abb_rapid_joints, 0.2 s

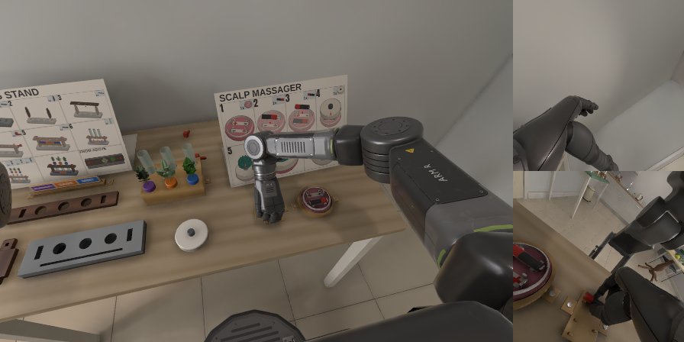R joints 72 20 -105 65 109 -90 -137, 399 -141 21, 0 0 -100, -100 0 0, 1, tips 15 35 125, 16 60 126, 7 44 71, -10 40 63, -21 39 57. L joints 76 20 -20 85 90 -60 72, 525 36 679, -22 -97 6, -98 22 -5, 96, tips 15 12 123, 21 -106 124, 4 -106 125, -13 -107 122, -28 -104 102. Torso joints 355. Base. Head -12 51. Camera 71 -16 661, 61 -14 -78, -22 -98 0
T_ROB_R: MoveAbsJ [72.0,20.0,-104.7,64.7,109.2,-90.4,-137.3], vmax, fine, tool0;
T_ROB_R: g_MoveTo 1.4;
T_ROB_R: Set_thumb [15.5,35.4,124.8];
T_ROB_R: Set_index [16.0,59.6,126.2];
T_ROB_R: Set_middle [6.5,43.8,71.3];
T_ROB_R: Set_ring [-10.2,40.2,63.1];
T_ROB_R: Set_little [-21.3,39.2,57.3];
T_ROB_L: MoveAbsJ [75.9,19.9,-20.2,85.1,89.8,-59.5,71.6], vmax, fine, tool0;
T_ROB_L: g_MoveTo 96.0;
T_ROB_L: Set_thumb [15.0,12.0,123.1];
T_ROB_L: Set_index [21.1,-105.6,124.2];
T_ROB_L: Set_middle [4.0,-106.2,125.3];
T_ROB_L: Set_ring [-12.6,-106.9,121.5];
T_ROB_L: Set_little [-28.1,-104.4,102.2];
Set_torso [355.2];
Set_base [0.0,0.0,0.0];
Set_head [-12.4,50.7];

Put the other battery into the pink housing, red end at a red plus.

T_ROB_R: MoveAbsJ [72.9,20.9,-104.2,66.7,109.4,-91.1,-136.2], vmax, fine, tool0;
T_ROB_R: g_MoveTo 0.0;
T_ROB_R: Set_thumb [16.5,47.4,120.8];
T_ROB_R: Set_index [18.0,47.6,122.2];
T_ROB_R: Set_middle [6.5,43.8,68.9];
T_ROB_R: Set_ring [-10.1,40.3,60.9];
T_ROB_R: Set_little [-20.9,39.1,56.1];
T_ROB_L: MoveAbsJ [75.9,20.0,-20.2,85.2,89.7,-59.5,71.7], vmax, fine, tool0;
Set_base [-0.1,0.0,0.0];
